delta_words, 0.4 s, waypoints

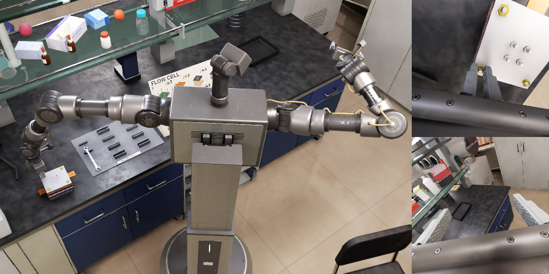R 634 1066 1433, 25 29 92, 94 18 -30, 110. L -721 1623 1148, 0 100 0, 60 0 -80, 12. Base. Camera 1710, 3 76 65, 100 -3 0

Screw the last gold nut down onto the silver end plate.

R right 0 L right 0 cw 25 close 2 B500500500
